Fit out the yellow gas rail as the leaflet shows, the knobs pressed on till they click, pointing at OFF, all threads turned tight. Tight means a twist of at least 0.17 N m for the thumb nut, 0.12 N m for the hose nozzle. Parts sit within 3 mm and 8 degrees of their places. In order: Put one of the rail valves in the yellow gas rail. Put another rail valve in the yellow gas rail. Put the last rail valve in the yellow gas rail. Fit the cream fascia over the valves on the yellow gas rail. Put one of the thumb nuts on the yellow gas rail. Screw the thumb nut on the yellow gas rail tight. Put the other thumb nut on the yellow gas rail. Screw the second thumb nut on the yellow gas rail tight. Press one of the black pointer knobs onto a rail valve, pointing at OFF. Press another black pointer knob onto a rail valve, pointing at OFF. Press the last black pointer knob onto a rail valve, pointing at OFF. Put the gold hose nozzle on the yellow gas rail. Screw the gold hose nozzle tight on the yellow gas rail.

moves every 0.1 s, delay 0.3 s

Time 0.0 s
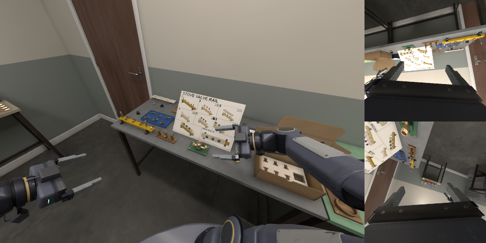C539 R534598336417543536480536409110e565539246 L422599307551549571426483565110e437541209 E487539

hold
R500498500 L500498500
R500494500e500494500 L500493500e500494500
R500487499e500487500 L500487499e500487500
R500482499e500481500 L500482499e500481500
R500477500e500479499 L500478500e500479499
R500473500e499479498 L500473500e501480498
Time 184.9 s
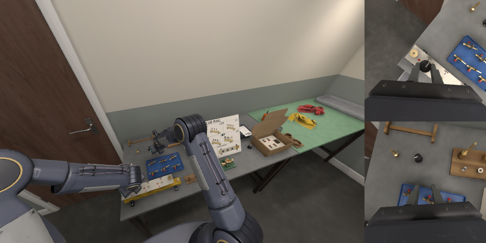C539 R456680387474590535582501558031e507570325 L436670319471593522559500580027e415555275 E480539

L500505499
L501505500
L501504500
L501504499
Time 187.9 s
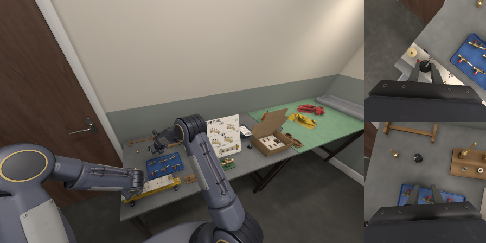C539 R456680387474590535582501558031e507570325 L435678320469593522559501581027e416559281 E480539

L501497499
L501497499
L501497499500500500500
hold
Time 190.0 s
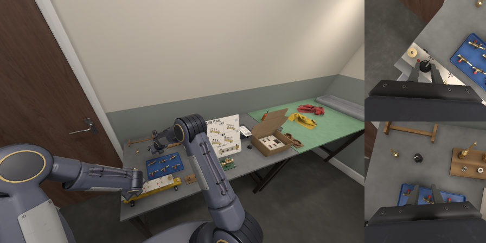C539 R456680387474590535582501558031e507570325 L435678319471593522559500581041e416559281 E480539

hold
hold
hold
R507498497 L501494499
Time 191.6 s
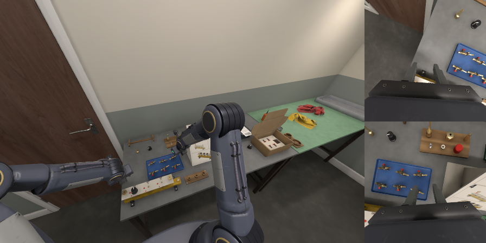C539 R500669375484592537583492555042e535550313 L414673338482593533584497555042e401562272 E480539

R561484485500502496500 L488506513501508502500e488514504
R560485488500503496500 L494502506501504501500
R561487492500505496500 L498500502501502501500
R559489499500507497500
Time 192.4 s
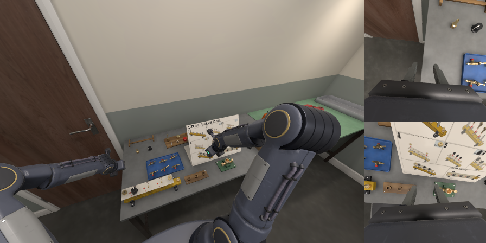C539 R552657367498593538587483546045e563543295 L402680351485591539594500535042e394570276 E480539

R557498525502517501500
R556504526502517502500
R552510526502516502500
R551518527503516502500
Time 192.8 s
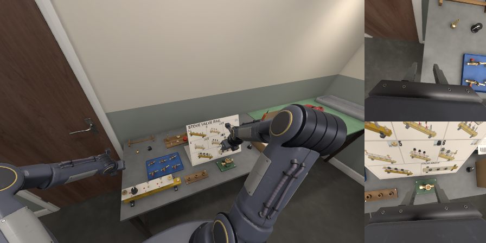C539 R577655377506592538596484523048e567547300 L402680351485591539594500535042e394570275 E480539

R550523526504515503500
R547527526503514503500
R547530526503514504500
R546532527504514504500
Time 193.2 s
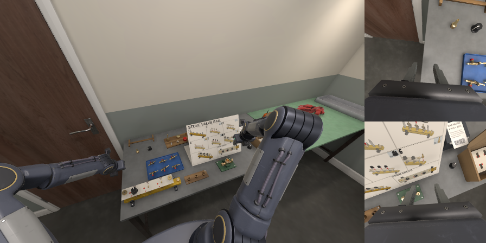C539 R600661389512591539599487499048e573558313 L402680350485591539594500535042e394570275 E480539

R545531526504513503500
R543531525504512503500
R538529522503511503500
R530525517503510502500
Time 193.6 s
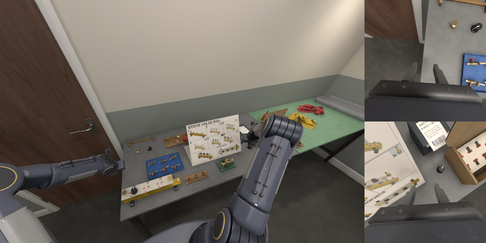C539 R621675401515591540597494478048e582577325 L402680350485591539594500535042e394570275 E480539

R521521513502507501500
R512514508501504501500
R504508504
R501503501
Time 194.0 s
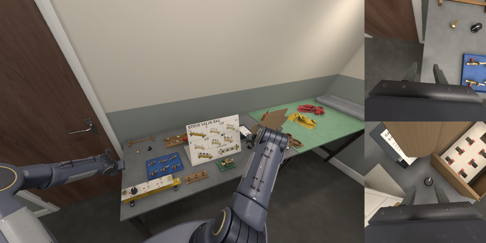C539 R636687410517590541593499463048e588596331 L402680350485591539594500535042e394570275 E480539

hold
hold
R499499498501500500500
hold
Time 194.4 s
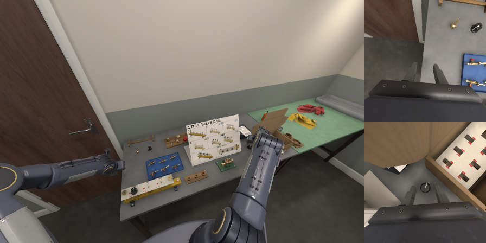C539 R639691412517590540592500461048e589601332 L402680350485591539594500535042e394570275 E480539

hold
hold
hold
R499498499
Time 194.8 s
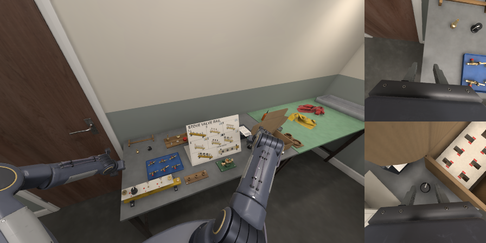C539 R639691412517589541592500461048e589600331 L402680350485591539594500535042e394570275 E480539

R498498499 L499500498
R498498499
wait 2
R499502499
R499506499
R500511499
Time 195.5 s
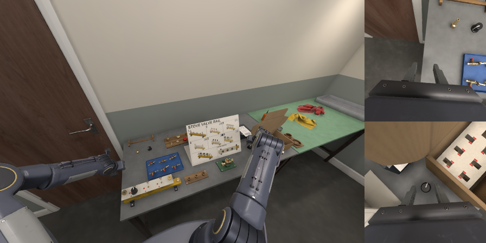C539 R638691412517590541592500461048e589600332 L402680350485591539594500535042e394570275 E480539

R500513499500500499500
R500512498
R499508498
hold
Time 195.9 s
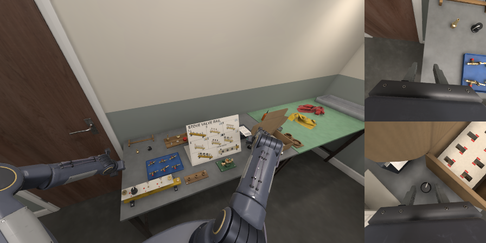C539 R639696412518589541592500461048e589603332 L402680350485591539594500535042e394570275 E480539

hold
R499499499500500500460
R499499499500500500460
R499499499500500500460
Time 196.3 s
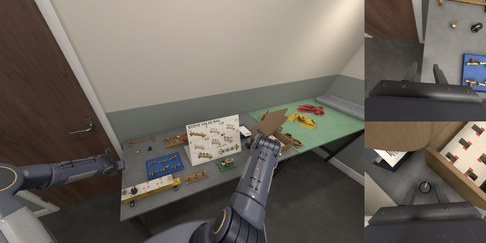C539 R638698412518589541592500461048e589605333 L402680350485591539594500535042e394570275 E480539

R500498499
R500498499500500500460
R500499499500500500468
R499499499
hold
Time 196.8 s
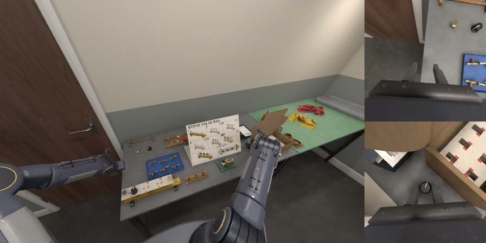C539 R639698412518590541592500461027e589605333 L402680350485591539594500535042e394570275 E480539

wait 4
R499495499
R499491499
R498485498
R495479496500499500500
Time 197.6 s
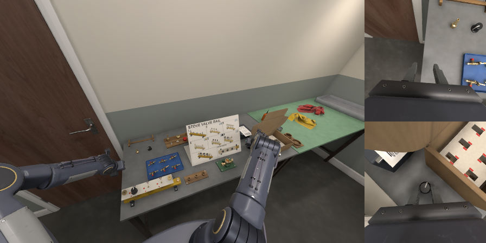C539 R638698412518590541592500461027e589605333 L402680350485591539594500535042e394570275 E480539

R488474491500496500500
R479470487500493500500
R469469481500490500500
R461469476500487500500
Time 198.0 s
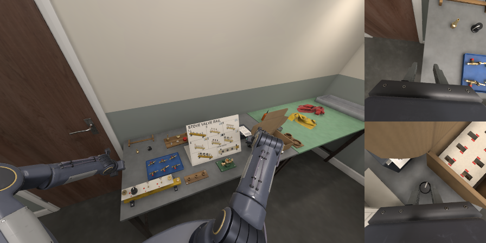C539 R635689409516590541593500464027e588596331 L402680350485591539594500535042e394570275 E480539

R456470473500485500500
R453471472500485501500
R451472471500485501500
R450473471500485500500
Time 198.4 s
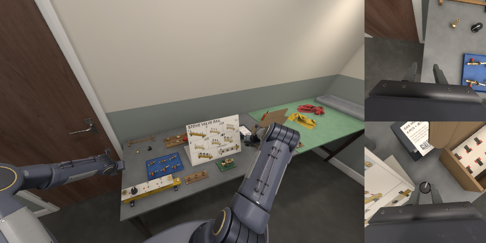C539 R620677401510589544598499481027e586575321 L402680350485591539594500535042e394570275 E480539

R449475471499485500500
R448477471499486501500
R447480471500487501500
R446482471500488500500
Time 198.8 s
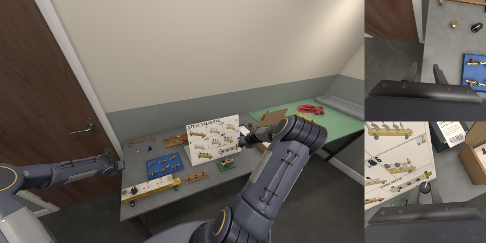C539 R596665387498589545600499505027e581559308 L402680350485591539594500535042e394570275 E480539

R446484471499488500500
R446484472499488501500
R447484472500489501500
R447485472500489500500
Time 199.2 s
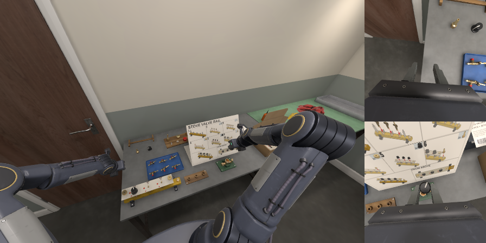C539 R573657375490590543597499523027e575549297 L402680350485591539594500535042e394570275 E480539

R445488472500489500500
R445492473500490501500
R444497475500491501500
R444502477499492500500
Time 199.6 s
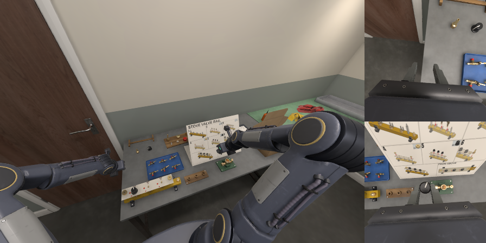C539 R549652363483589541592499539027e569543286 L402680350485591539594500535042e394570276 E480539

R443505477500493500500
R442508477500494501500
R442509477500494501500
R443509477500494500500
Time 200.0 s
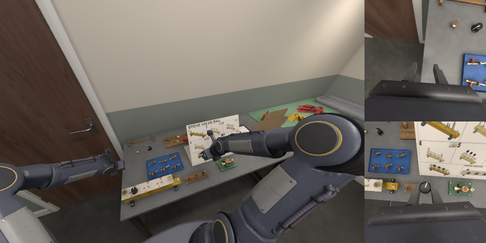C539 R525653353478589539587499549027e566542285 L402680350485591539594500535042e394570276 E480539

R442508477500494500500
R443508478500494501500e458500515
R441509477500494501500 L500499499
R443509477500494501500
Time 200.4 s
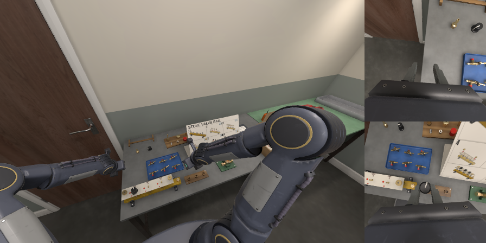C539 R504657345476590537583499556027e553541293 L402680350485591539594500535042e394570275 E480539

R443508477500494501500
R445508478500494501500
R447510479500494501500
R453511481500495500500
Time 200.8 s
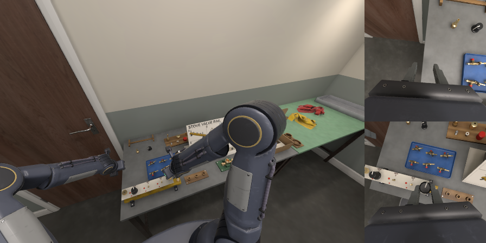C539 R478661335472589535577500564027e531541296 L402680350485591539594500535042e395570275 E480539

R462511484500496500500
R473509488500496501500
R484507493
R493506497
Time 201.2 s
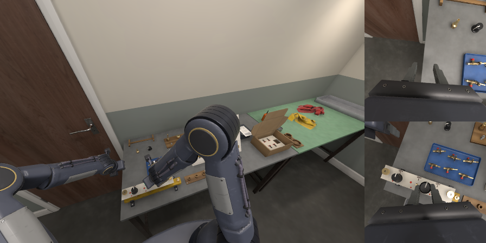C539 R456666327469590532572499570027e513545295 L402680350485591539594500535042e395570275 E480539

R499503499
R501501499
hold
hold
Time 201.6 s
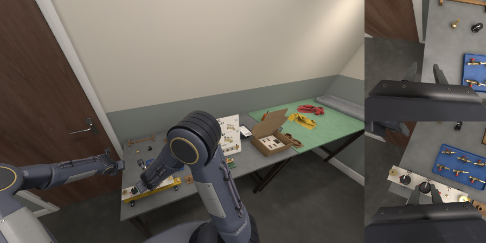C539 R453668325468589532570500571027e507547293 L402680350485591539594500535042e395570275 E480539

hold
hold
hold
R503500500
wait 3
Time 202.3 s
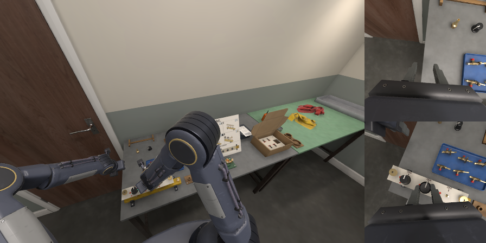C539 R453669326468589532571500571027e507547293 L402680350485591539594500535042e395570275 E480539

R501500499
R501502499
R501504499
R501504499
R501504498
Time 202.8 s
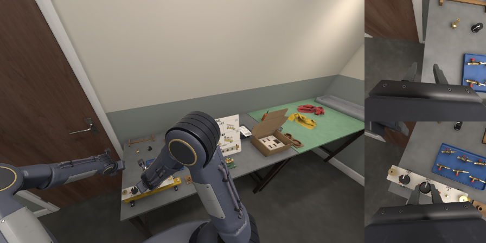C539 R453669325468589532571500571027e506547292 L402680350485591539594500535042e395570275 E480539

R502505499e498503505
R501505499500499500500e500504509
R501504500e499503508
R501504499e498503507
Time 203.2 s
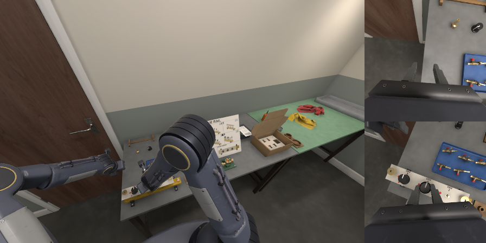C539 R454671325468589532571500571027e504549291 L402680350485591539594500535042e395570275 E480539

R501505499e498504507
R501505499e498504507
R500504499e499504507
R501504499e499504508
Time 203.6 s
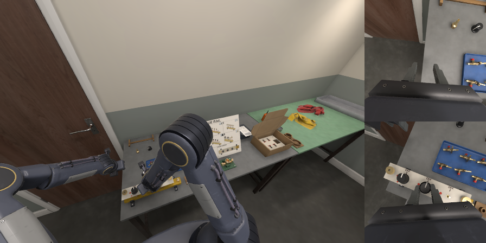C539 R454674325468589531570500572027e503550295 L402680350485591539594500535042e395570275 E480539

R501505499e499504508
R501504500e499504508
R501504500e499504507
R501503499e499503505
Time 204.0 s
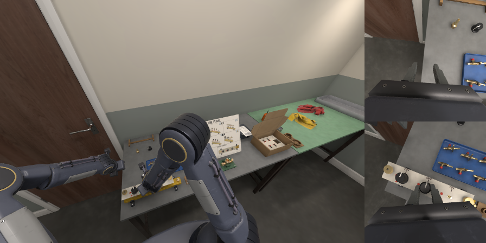C539 R453676325468589531570500572027e503552298 L402680350485591539594500535042e395570275 E480539

Re500501502
hold
R501501499499500500500
hold
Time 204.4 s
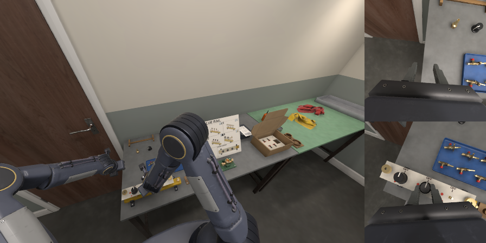C539 R453677325468589532570500571027e502552299 L402680350485591539594500535042e395570275 E480539

hold
hold
R501503499
R501505499
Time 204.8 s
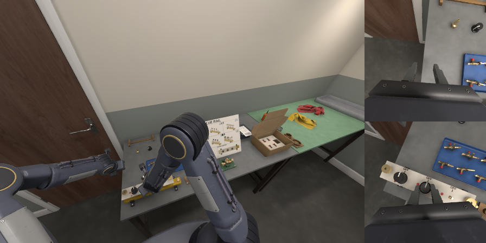C539 R453677325468589531570500571027e502552299 L402680350485591539594500535042e395570275 E480539

R502507499
R502508499
R502510499
R501511499
R501513498
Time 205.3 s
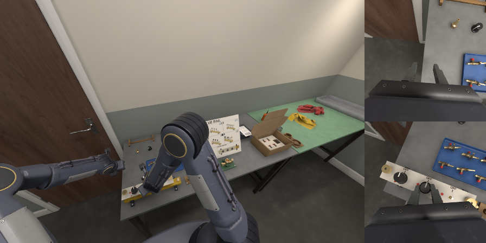C539 R453677326467589532570500571027e503553302 L402680351485591539594500535042e394570276 E480539

R502514498
R503516498
R503517498
R501500500500500500500
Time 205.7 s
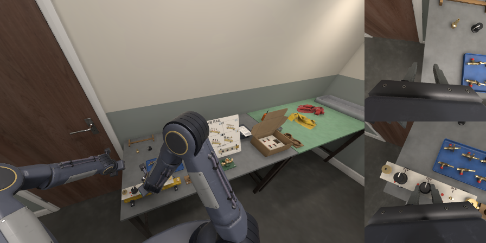C539 R453677326467588533570500571028e503554304 L402680351485591539594500535042e394570276 E480539

R502500499498500499500 L500500500
hold
hold
hold
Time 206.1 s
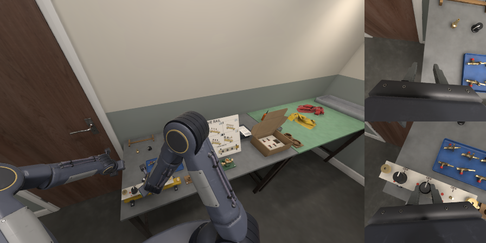C539 R453677325467588533570500571027e504553303 L402680351485591539594500535042e394570276 E480539

hold
R501498498499500499500
R501497498
R501497499
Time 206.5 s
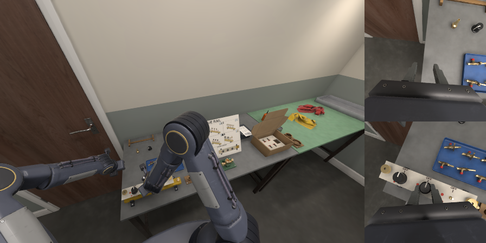C539 R453677325467589532570500571027e504553303 L402680350485591539594500535042e395570275 E480539

hold
hold
hold
hold
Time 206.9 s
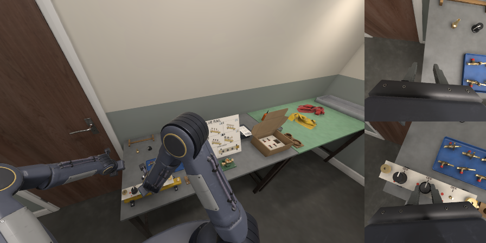C539 R453677325468590531570500571027e503553300 L402680350485591539594500535042e395570275 E480539

R501499499
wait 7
R501499499500500500515
hold
hold
hold
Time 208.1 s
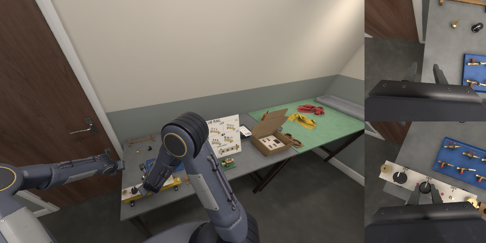C539 R453677325468590531570500571027e503553301 L402680350485591539594500535042e395570275 E480539

hold
hold
R501500500
hold
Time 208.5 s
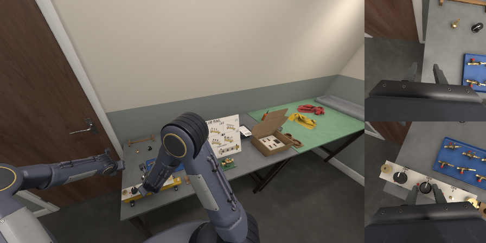C539 R453677325468590531570500571042e503553300 L402680350485591539594500535042e395570275 E480539

hold
L502499500
R502495499 L504497505
R502490499 L507495512501499500503
R503485498e507490486 L512491521501499499500
R506480499499500500500e517488492 L516488531501499499505
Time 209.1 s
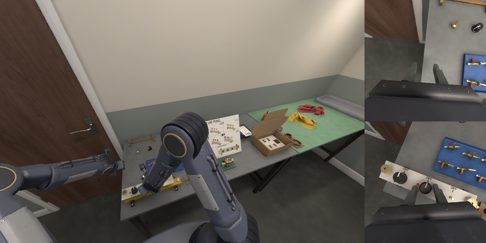C539 R454677325468590531570500571042e503552300 L402679351486591539594500535042e395570276 E480539

R514476501498501499500e533487504 L522487541501498499500
R522473504498501499500 L527488549502497498500
R533473507498502498500 L529494550502497498500
R541474511498503497500 L529500551502497499500
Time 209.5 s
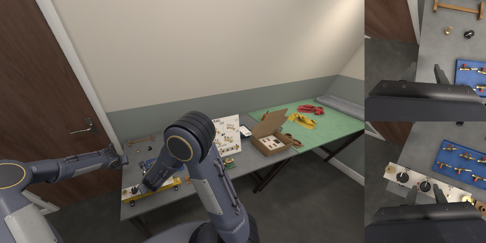C539 R456668326469590530571501571042e512547297 L409675365486591540593498537047e398574283 E480539

R547477516499503496500 L529509550502497500500
R550478520500505496500 L530516549501497501500
R550480523500508497500 L527522543501498503500
R548481525499510498500 L524525538501499503500
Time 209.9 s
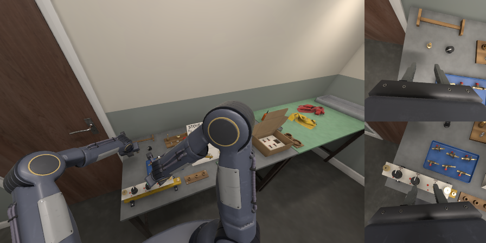C539 R470658329473592529573500568042e536542299 L419675384486590541591495541047e408585298 E480539

R547481526499513499500 L519524530500499503500
R545481528499516500500 L514521522
R538484525499516500500 L507514512
R530487520499514500500 L503509505501500501500
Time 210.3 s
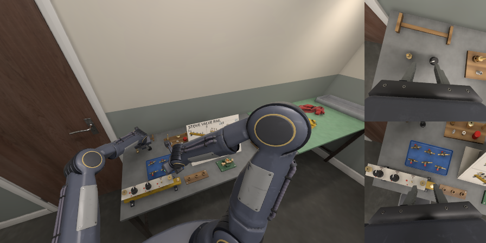C539 R491650340480593531581498558042e554541292 L430685403482590540590498543047e423603310 E480539

R521490514500510500500
R514493509500507500500
R507496504 L499499499
hold
